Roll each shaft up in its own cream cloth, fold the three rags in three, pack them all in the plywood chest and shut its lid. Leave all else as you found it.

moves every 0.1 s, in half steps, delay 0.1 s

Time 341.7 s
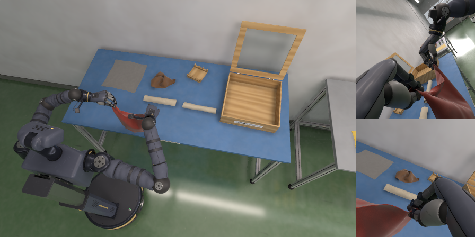C562 R445796414479595524525481595000t514540625i522549625m504548626r488547622l472549609e467787306 L392786423559581498419559499000t512459624i522451625m503450626r487453621l472451609e276801439

R531472451491490475500 L505516461503496502500
R534472450491490475500e494510488 L507518462500496503500
R529478456490494480500e498512493 L505516468500496503500
R516488477494496488500 L502508481
hold
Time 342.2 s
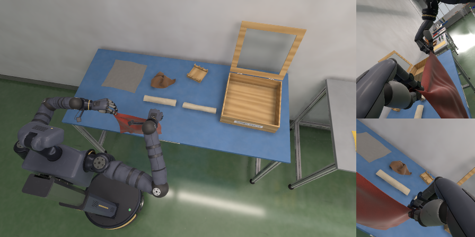C562 R454789401497599516514484598000t514540625i522549625m504548626r488547622l472549609e465789304 L393790413557582502418557497000t512458624i522451625m503450626r487453621l472451609e280802439

hold
hold
hold
hold
hold
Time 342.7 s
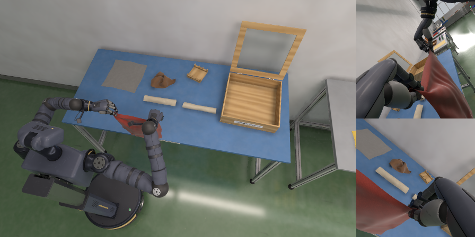C562 R454789401498599516513485598000t514540625i522549625m504548626r488547622l472549609e466789304 L393790413557582502418557497000t512458624i522451625m503450626r487453621l472451609e280802439

hold
hold
hold
hold
hold
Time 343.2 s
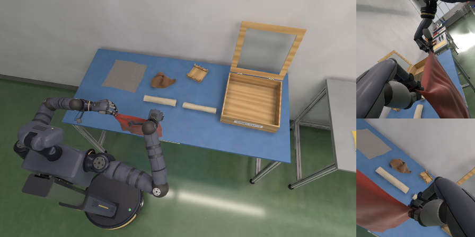C562 R454789401498599516513485598000t514540625i522549625m504548626r488547622l472549609e466789304 L393790413557582502418557497000t512458624i522451625m503450626r487453621l472451609e280802439

hold
R500498500
hold
hold
hold
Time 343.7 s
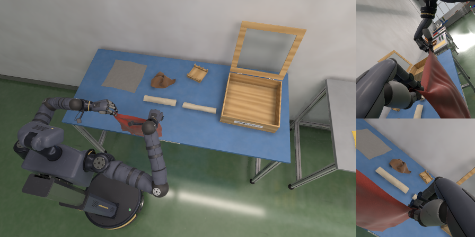C562 R454789401498599516513485598000t514540625i522549625m504548626r488547622l472549609e466789304 L393790413557582502418557497000t512458624i522451625m503450626r487453621l472451609e280802439

hold
hold
hold
hold
hold
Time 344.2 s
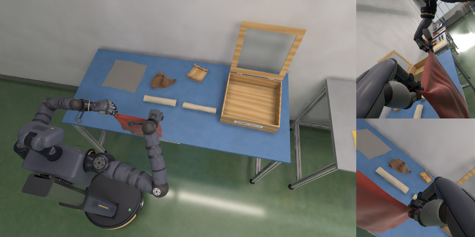C562 R454789401498599516513485598000t514540625i522549625m504548626r488547622l472549609e466789304 L393790413557582502418557497000t512458624i522451625m503450626r487453621l472451609e280802439

hold
hold
hold
hold
hold
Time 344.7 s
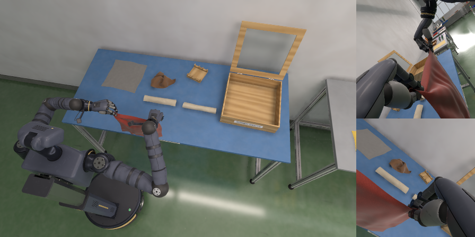C562 R454789401498599516513485598000t514540625i522549625m504548626r488547622l472549609e466789304 L393790413557582502418557497000t512458624i522451625m503450626r487453621l472451609e280802439

hold
hold
hold
hold
hold
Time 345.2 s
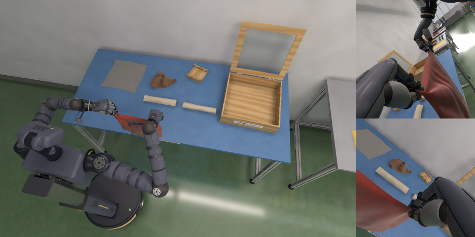C562 R454789401498599516513485598000t514540625i522549625m504548626r488547622l472549609e466789304 L393790413557582502418557497000t512458624i522451625m503450626r487453621l472451609e280802439

hold
hold
hold
hold
hold
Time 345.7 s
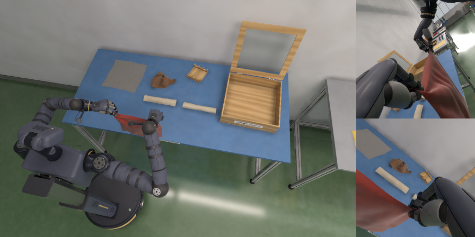C562 R454789401498599516513485598000t514540625i522549625m504548626r488547622l472549609e466789304 L393790413557582502418557497000t512458624i522451625m503450626r487453621l472451609e280802439

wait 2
R498510486 L495510486
R495518474 L492520474
R493522467 L490522467
R493520467 L490520467
R495522468 L492522468
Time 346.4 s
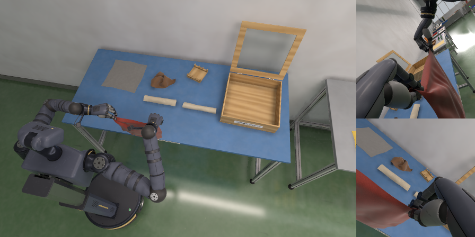C562 R453794394498599516513484598000t514540625i522549625m504548626r488547622l472549609e462791296 L392795407557582502418557497000t512458624i522451625m503450626r487453621l472451609e280806438

R495520471 L492522471
R498512480 L495514484
hold
hold
hold
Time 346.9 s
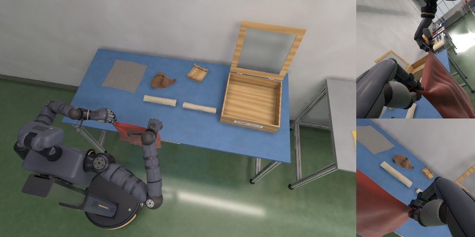C562 R452797390498599516513484598000t514540625i522549625m504548626r488547622l472549609e458793291 L391798403557582502418557497000t512458624i522451625m503450626r487453621l472451609e280809437

hold
L498498499
hold
R500500500 L498500499
R500506500e502510501 L497506500e497506500
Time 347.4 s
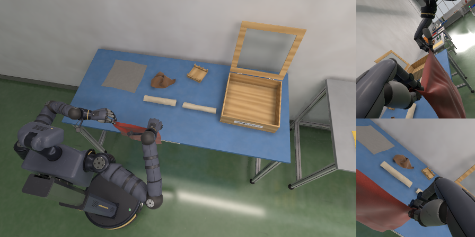C562 R452797390498599516513485598000t514540625i522549625m504548626r488547622l472549609e458793291 L391798403557582502418557497000t512458624i522451625m503450626r487453621l472451609e281808437

R500520500e502524501 L497520500e497520500
R500534500e500536500 L500536500e500536500
R500546500e498542496 L500548500e498546499
R500552500e495544494 L500552500e497550498
R500546500e496540495 L498544499e497544498
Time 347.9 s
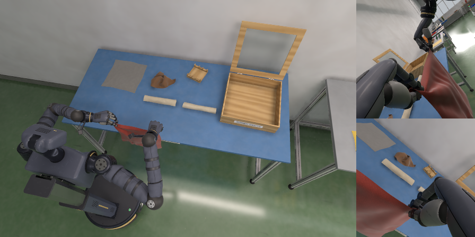C562 R452807390498599516513485598000t514540625i522549625m504548626r488547622l472549609e458803290 L391808403557582502418557497000t512458624i522451625m503450626r487453621l472451609e280818437

R500536500e498534499 L498534499e497534500
R500530500e500532500 L499530502e499530502
R500532500e500534500 L499532502e499532502
R500532500e500536500 L500534500e499534502
R500532500e500534500 L498534499e499534502
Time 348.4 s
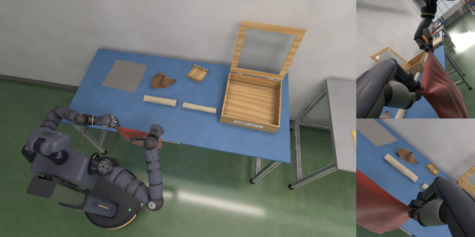C562 R452816390498599516513485598000t514540625i522549625m504548626r488547622l472549609e458812290 L391818403557582502418557497000t512458624i522451625m503450626r487453621l472451609e280828437

R500528500e502536504 L498528499e500530503
R500516500e505530506 L499514502e502518504
Le503506502
hold
L498500499
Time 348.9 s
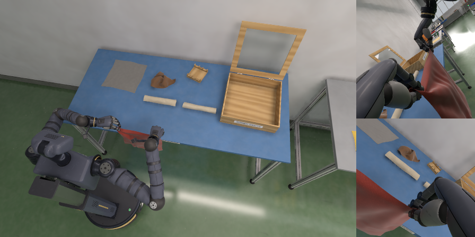C562 R452820391498599516513485598000t514540625i522549625m504548626r488547622l472549609e459818291 L391821403557582502418557497000t512458624i522451625m503450626r487453621l472451609e281832437

hold
hold
hold
hold
R504508518499500502500 L502508517
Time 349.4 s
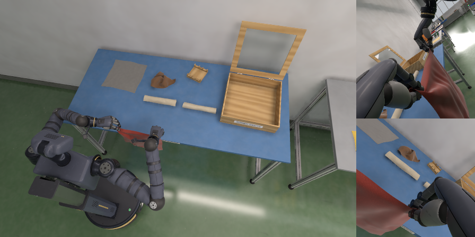C562 R452820390498599516513485598000t514540625i522549625m504548626r488547622l472549609e459818291 L391822403557582502418557497000t512458624i522451625m503450626r487453621l472451609e281832437

R510516536496500502500 L507516536
R513522545494500501500 L509520547
R511522544496500499500 L507520546
R511520541497500500500 L508518542
R511518541496500502500 L506518541
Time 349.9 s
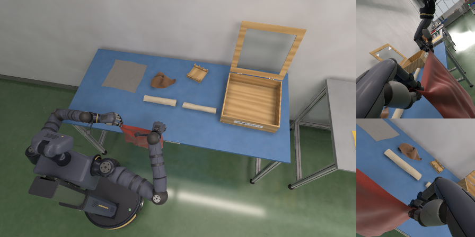C562 R455826401497599512513489598000t514541625i522549625m504548626r488547622l472549609e464813299 L393826414557582502418557497000t512458624i522451625m503450626r487453621l472451609e277834437

R512520543496500502500 L507520543
R511522544496500499500 L508520545
R510520543496500499500 L508520545e490498500
R511518541496500502500 L507520543501498498500e490498500
R511520541496500502500 L507518543
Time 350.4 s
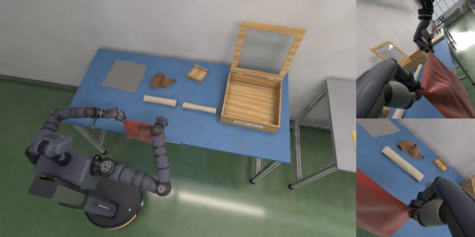C562 R457831413496600507513494599000t514541625i522549625m504548626r488547622l472549609e468810311 L395832425557582502418558497000t512458624i522451625m503450626r487453621l472451609e274835436

R512520543496500499500 L507518543
R512520543496500499500 L508520545
R511520541496500502500 L507520543
R511522541496502502500 L508520542
R511522541496502499500 L508522542
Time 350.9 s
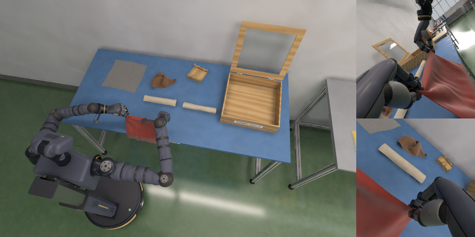C562 R460837425494600502514499599000t514541625i522549625m504548626r488547622l472549609e471809323 L398837437558582503418558497000t512458624i523451625m503450626r487453621l472451609e274835436

R512522540496500499500 L508524542
R512526540494500501500 L506524541499500502500
R512528540494500501500 L505526539
R511528539494502501500 L505528539500498503500
R510528536492502501500 L508528539
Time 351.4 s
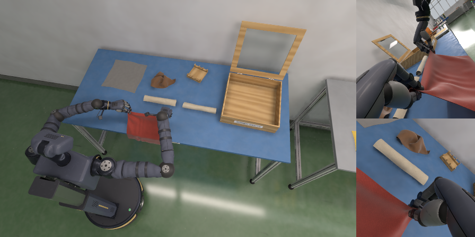C562 R462845436494600497514504599000t514541625i522549625m504548626r488547622l472549609e472809335 L400844448557582502418557496000t512458624i523451625m503450626r487453621l472451609e276836436

R510528536492502501500 L507528536500498503500
R510530536494502501500 L506530538
R510530536494502501500e498496542 L506530538e508508496
R512530537493500499500 L506528538500498503500
R512528537493500499500 L506528538
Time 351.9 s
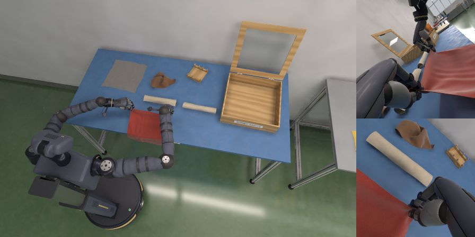C562 R464853446493599489515512598000t514541625i522549625m504548626r488547622l472549609e471809348 L402852458555583503417555495000t512458624i523451625m503450626r487453621l472451609e280838435

R510530536493502502500 L506530538500498503500
R510530536493502502500 L506530538
R512530537493502499500 L506528538
R512528537493502499500 L506528538500498503500
R512528537494500501500 L505528539
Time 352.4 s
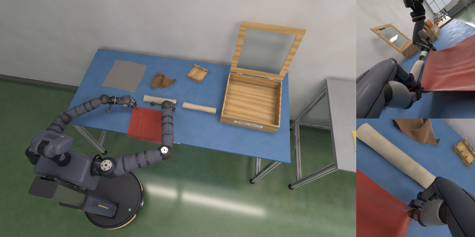C562 R467861456491598482517519597000t514541625i522549625m504548626r488547622l472549609e468811361 L404860468554584504416554494000t512458624i523451625m503450626r487453621l472451609e287841434

R512528537497500500500 L506524541
R513526538 L508524542
R512520537 L506522541
R508512522 L502514524
L498504509
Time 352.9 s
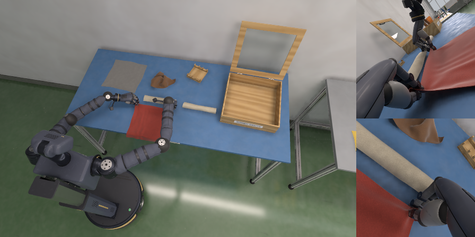C562 R469868466491598480516521596000t514541625i522549625m504548626r488547622l472549609e464813372 L406866478553584504416554493000t512458624i523451625m503450626r487453621l472451609e295843432

hold
R502496497
hold
hold
hold
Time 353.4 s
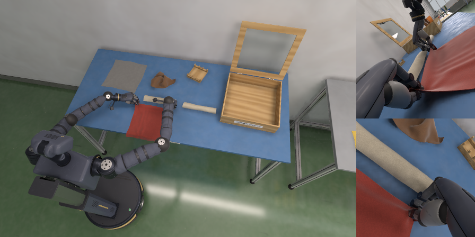C562 R469868466491598481516520596000t514541625i522549625m504548626r488547622l472549609e464814372 L406866478553584504416554493000t512458624i523451625m503450626r487453621l472451609e295843432

hold
R505498504 L498500506
R505500509 L500502510
R505500506 L501502508
hold
hold
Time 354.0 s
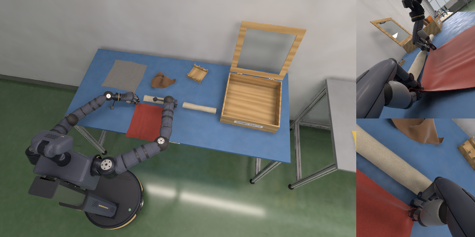C562 R469868467491598481516521596000t514541625i522549625m504548626r488547622l472549609e463814373 L406867479553584504416554493000t512458624i523451625m503450626r487453621l472451609e297843431

hold
hold
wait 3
Rt502516494i498491497m500495497r500502500l500501500 Lt504486495i497510496m501504498r500498500l500498500
Rt502505497i499503500m500504498r500508500l499506500 Lt504496498i498501499m501497499r500492501l499494500
Rt501492499i499512500m500512500r500515500l499518501 Lt503507500i499489501m501490499r500487500l499489500
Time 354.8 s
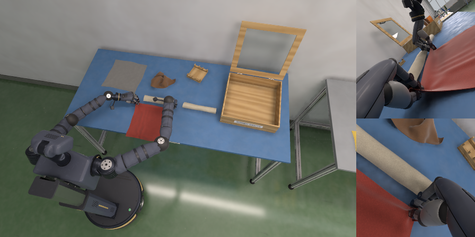C562 R469868467491598481516520597000t514541625i523550625m504549626r488547622l472549609e463814373 L406867479553584504416554493000t512458624i522450625m503450626r487453621l472451609e297843431

Rt501488500m500515500r500516500l500516500 Lt503512501i500487501m500488500r500485501l500487500
Rt500486500i499510498m500514500 Lt504512501i500487499m500489500r500490500
Rt500492500i499509499m500507499r500506500l501505499 Lt501507501i500492499m500495501l500493500
Ri500505500 Li500498499m500499500l501496500
hold
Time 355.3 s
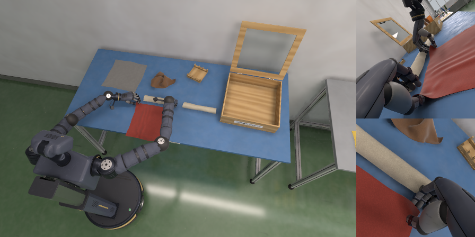C562 R469868467491598481517520596022t515528624i521564625m504566625r488565622l472567609e463814373 L406867479553585504416553493020t515470625i521436625m504436626r487437622l472435609e297843431

Rt500501500 Lt500499500
hold
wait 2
R504470508 L475484509
R509442515 L452466516
R505428509e495468514 L447450512e445478518
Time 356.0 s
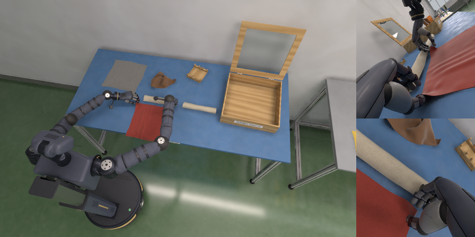C562 R471862468491598481517520597022t515529624i521565625m504566625r488566622l472568609e462812375 L401863481553585504416553493018t515470625i521436625m504436626r487436622l473434609e292842433

R501430496e500466497 L457442500
R502438478506500499500 L466434491
R500448464514500498500 L473436486500498500500
R497462452522498497500 L481446472498490499500
R490474444528496496500 L488460457500480497500
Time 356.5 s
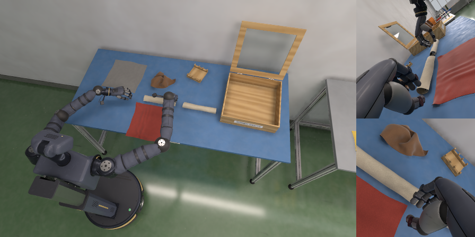C562 R471846462493599491516510598022t515529624i521565625m504566625r488566622l472568609e467807364 L392847478553584506416554490018t515470625i521436625m504436626r487436622l473434609e279835436

R488484440531496496500 L492474448499474494500e449494501
R487484442530496498500 L499482443501472493500e466512494
R489486443530496498500 L501488440498472493500e483530489
R489486443530496498500 L501486440499470492500
R490486441531496496500 L501486440501468493500
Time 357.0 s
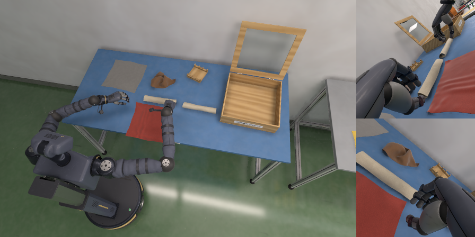C562 R468842447496598520512481597022t515529624i521565625m504566625r488566622l472568609e472809335 L392842463555581520425558470018t515470625i521437625m504436626r487436622l473434609e271840434

R488484440531496496500 L502482438501466493500
R488484437531496496500 L502484438499464492500
R488486437532496497500 L502486438499464492500e546540480
R487486439534494496500 L502486438499466494500e554526483
R488486440532496495500 L502484438499466494500e564526479
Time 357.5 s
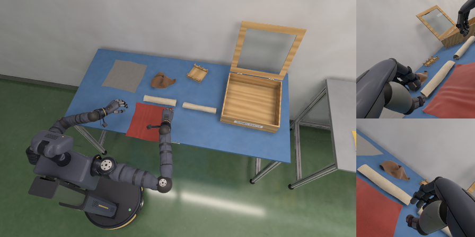C562 R465837432498587549507451587022t515529624i521565625m504566625r488566622l472568609e467809307 L392837447552577537443563448018t515470625i521436625m504436626r487436622l473434609e282853428

R492490455522498497500e474504439 L501490453501474496500
R495496481510498500500 L502496478
hold
R499502504 L499504504499500502500
L499502502
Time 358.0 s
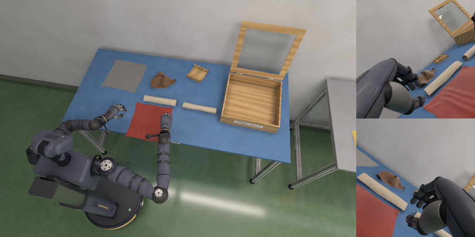C562 R464836426499582558506442582022t515529624i521565625m504566625r488566622l472568609e463810299 L392836441549576543451565442018t515470625i521436625m504436626r487436622l473434609e289855426

hold
hold
hold
B500500504
B499500509
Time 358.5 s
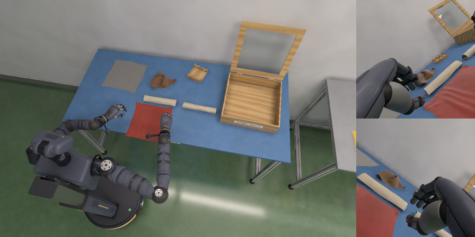C562 R464836427498582558506443582022t515529624i521565625m504566625r488566622l472568609e464810300 L392836441549576543451565442018t515470625i521437625m504436626r487436622l473434609e289856426

B497500516
B496500522
R497498500 B496500528
B495500533
L499500502 B494500538
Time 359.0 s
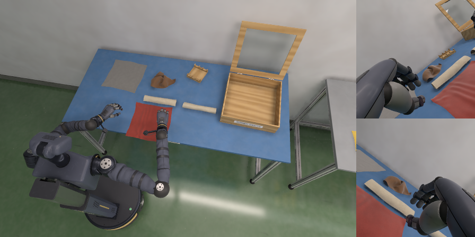C562 R454836436493582557498443582022t515529624i521565625m504566625r488566622l472568609e465810310 L382836444544576547456564438018t515470625i521436625m504436626r487436622l473434609e280855420

B494500544
B493500549
R499500502 L497500500 B492500554
R499500502 B491499559
B490499563
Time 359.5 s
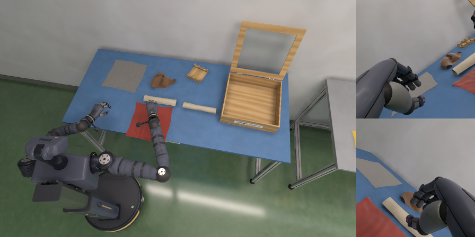C562 R431836454482582555483443580022t515529624i521565625m504566625r488566622l472568609e466810332 L358836448535576555469564430018t515470625i521436625m504436626r487436622l473434609e263855404

L498500499500498500500 B490499566
R498498499 B489499570
L500500500 B489499574
B488499576
B488499578
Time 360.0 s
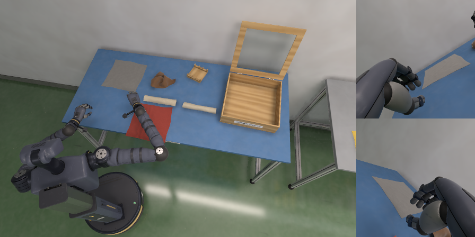C562 R393836470468582548462443572022t515529624i521565625m504566625r488566622l472568609e460810363 L324836445518576562489564424018t515470625i521436625m504436626r487436622l473434609e245856377

R500500500 B488499580
B488499582
B487499584
R498500499 B487499585
B487499585
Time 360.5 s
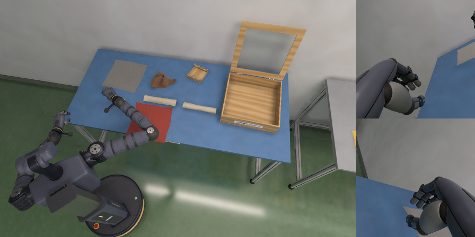C562 R350836476456582537443443559022t515529624i521565625m504566625r488566622l472568609e447810389 L292836432500576565511564424018t515470625i521436625m504436626r487436622l473434609e236856349

B487499584
B487499583
B488499582
B488499581
B488499580
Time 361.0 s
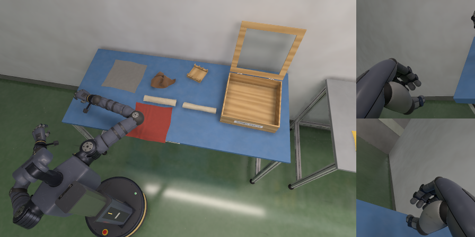C562 R298836466446582520426443535022t515529624i521565625m504566625r488566622l472568609e417810420 L259836405477576561536564433018t515470625i521436625m504436626r487436622l473434609e235856303

B488499578
B489499575
B489499571
B490499567
R502498501 B490499564
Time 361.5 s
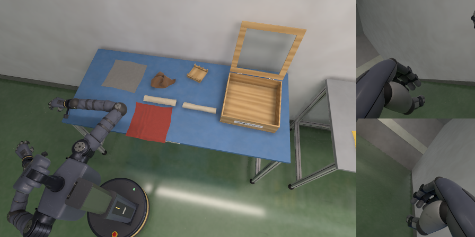C562 R261836445443582504419443513022t515529624i521565625m504566625r488566622l472568609e388810434 L240836375461576552554564446018t515470625i521437625m504436626r487436622l473434609e246856271

B491499560
B492499555
B492499550
R502502501 B493499546
L502500501 B494499540
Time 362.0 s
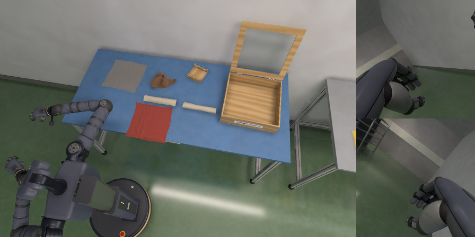C562 R239836424443582492418443496022t515529624i521565625m504566625r488566622l472568609e365810439 L232836351451576543564564458018t515470625i521437625m504436626r487436622l473434609e260856250

B495499535
B496499529
B497499523
R502498501 B497499518
R503498502 L500498503500502500500 B498499512
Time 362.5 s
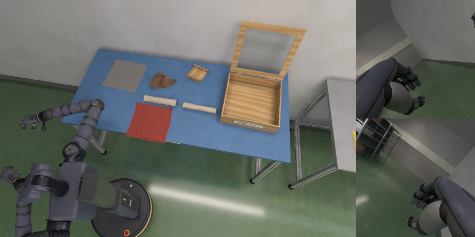C562 R229836412444582486419443488022t515529624i521565625m504566625r488566622l472568609e353810439 L230836339447576538568564465018t515470625i521437625m504436626r487436622l473434609e268856241

B499499505
hold
hold
hold
L501500498 B500499499
B499499494
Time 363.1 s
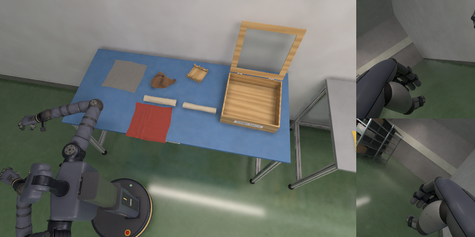C562 R229835411444582486419443487022t515529624i521565625m504566625r488566622l472568609e353809439 L230836338447576538568564465018t515470625i521436625m504436626r487436622l473434609e269855241

B498499487
B497499480
B496500474
R502500501 L502500501 B495500468
B495500462
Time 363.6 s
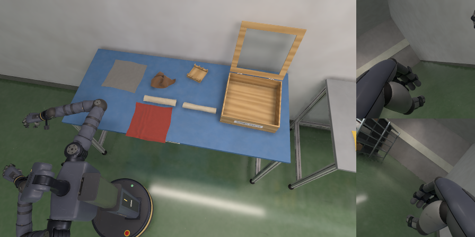C562 R237835419443582489418443492022t515529624i521565625m504566625r488566622l472568609e365809439 L234836346450576541565564461018t515470625i521437625m504436626r487436622l473434609e266856247

L502500501 B494500457
R502500501 B492500452
B491500447
L503498500 B491500441
B491500437
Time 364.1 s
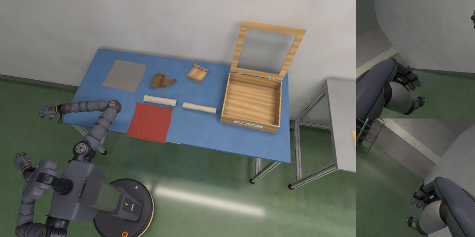C562 R263836437442582499418443507022t515529624i521565625m504566625r488566622l472568609e394809434 L247836366458576549558564450018t515470625i521436625m504436626r487436622l473434609e261856264

B490500432
B489500428
R503498500 B488500424
L503498500 B487500421
B487500417
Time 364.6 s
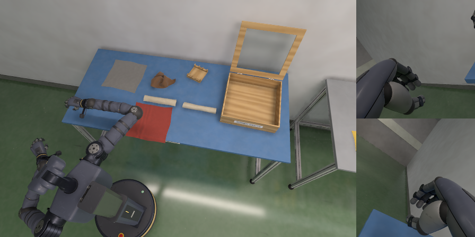C562 R306836455444582514423443527022t515529624i521565625m504566625r488566622l472568609e432809419 L272836390471576558543564437018t515470625i521436625m504436626r487436622l473434609e260856289

R501500498 B487501414
L500500500 B487501412
B486501412
B486501411
B486501410
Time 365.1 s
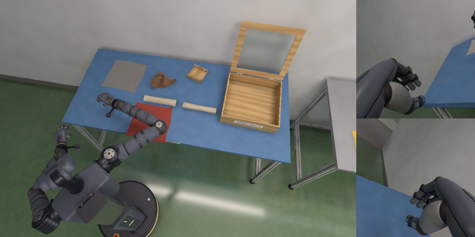C562 R361836462451582530435443549022t515529624i521565625m504566625r488566622l472568609e471809387 L310836410491576564522564427018t515470625i521436625m504436626r487436622l473434609e267856318

B486501410
B486501411
B486501411
B486501412
B487501414
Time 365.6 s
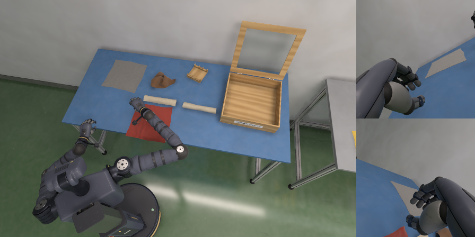C562 R419836450463582544454443568022t515529624i521565625m504566625r488566622l472568609e499809345 L353836417511576564497564424018t515470625i521436625m504436626r487436622l473434609e283856343

B487501417
B487501420
B488501423
B489500427
B489500431
